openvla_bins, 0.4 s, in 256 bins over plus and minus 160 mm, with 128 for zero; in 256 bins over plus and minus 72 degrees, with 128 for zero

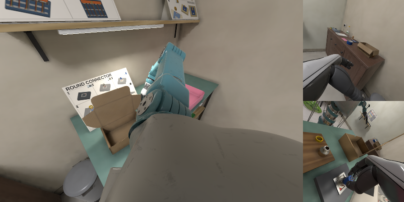R -49 -4 769, -14 70 70, -56 53 -63, 12, tips 16 32 124, 24 60 125, 7 58 125. L -350 484 70, -31 -10 94, 90 -36 26, 96, tips 15 12 123, 21 -106 124, 4 -106 125. Base. Head -86 39. Camera 564, 0 -77 -63

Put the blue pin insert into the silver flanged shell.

129 130 128 125 129 127 0 128 128 128 128 128 128 128 128 128 128 128 128 128 128 128 255 128 128 128 128 128 128 128 128 128 128 128 128 128 128
